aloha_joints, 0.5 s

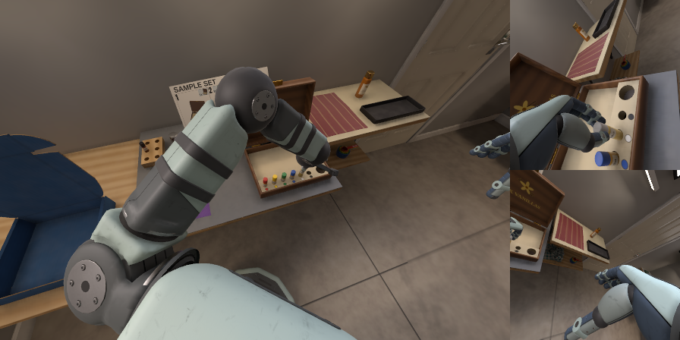R joints 160 52 56 111 77 -17 -35, 458 -279 383, -1 0 -100, 100 0 -1, 81, tips 13 -10 103, 18 89 104, 3 90 105, -11 90 102. L joints 122 -12 32 91 37 4 18, 564 19 94, -1 0 -100, -99 -12 1, 10, tips 12 -26 105, 20 -48 106, 5 -50 105, -9 -36 47. Torso joints 787. Base. Head 24 55. Camera 120 27 649, 52 23 -82, 41 -91 0
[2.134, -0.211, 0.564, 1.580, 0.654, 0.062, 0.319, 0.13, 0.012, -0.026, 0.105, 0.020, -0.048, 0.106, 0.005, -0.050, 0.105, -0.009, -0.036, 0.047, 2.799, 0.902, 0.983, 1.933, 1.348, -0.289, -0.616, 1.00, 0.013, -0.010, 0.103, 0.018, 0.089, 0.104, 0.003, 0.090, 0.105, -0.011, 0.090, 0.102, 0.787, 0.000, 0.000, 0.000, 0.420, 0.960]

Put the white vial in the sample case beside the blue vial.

[2.078, -0.226, 0.542, 1.555, 0.645, 0.096, 0.324, 0.18, 0.011, -0.024, 0.105, 0.019, -0.050, 0.106, 0.006, -0.052, 0.106, -0.009, -0.036, 0.047, 2.799, 0.903, 0.983, 1.934, 1.349, -0.289, -0.616, 1.00, 0.013, -0.010, 0.103, 0.018, 0.089, 0.104, 0.003, 0.090, 0.105, -0.011, 0.090, 0.102, 0.787, 0.000, 0.000, 0.000, 0.420, 0.960]
